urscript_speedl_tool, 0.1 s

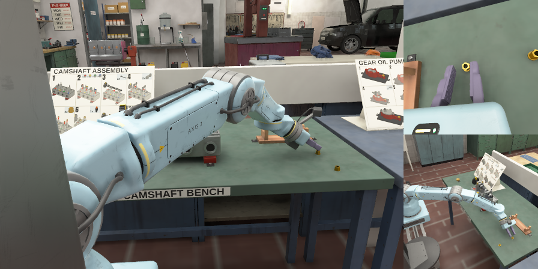R 356 362 870, 83 56 8, 9 1 -100, 26. Base. Camera 395, -1 34 94, 100 2 0

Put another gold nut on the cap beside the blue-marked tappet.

speedl(in_tool([-0.022, -0.003, 0.044, 0.00, 0.00, 0.00]), a=5)
rq_move(163)
set_base([0.000, 0.000, 0.00])
